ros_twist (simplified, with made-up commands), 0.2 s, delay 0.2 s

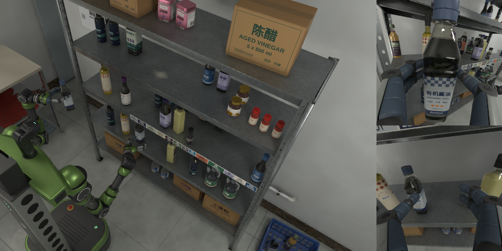R 660 -169 803, 98 5 -19, 5 -100 0, 78, tips 0 -48 145, 12 47 147, -12 47 147. L 491 300 1102, 88 -48 0, -48 -88 0, 51, tips 0 36 145, 12 -32 146, -12 -32 146. Base. Camera -324 -1060 2442, 59 32 -74, 55 -83 8

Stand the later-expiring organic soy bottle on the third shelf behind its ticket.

right_twist: {linear: {x: 0.012, y: 0.175, z: -0.108}, angular: {x: -0.01, y: 0.08, z: -0.10}}
right_gripper: {position: 0.078}
right_thumb: {thumb_x: 0.000, thumb_y: 0.000, thumb_z: 0.000}
right_index: {index_x: 0.000, index_y: 0.000, index_z: 0.000}
right_middle: {middle_x: 0.000, middle_y: 0.000, middle_z: 0.000}
left_twist: {linear: {x: 0.000, y: 0.000, z: 0.000}, angular: {x: 0.00, y: 0.00, z: 0.00}}
left_gripper: {position: 0.036}
left_thumb: {thumb_x: 0.000, thumb_y: 0.000, thumb_z: 0.000}
left_index: {index_x: 0.000, index_y: 0.000, index_z: 0.000}
left_middle: {middle_x: 0.000, middle_y: 0.000, middle_z: 0.000}
cmd_vel: {linear: {x: 0.000, y: 0.000}, angular: {z: 0.00}}
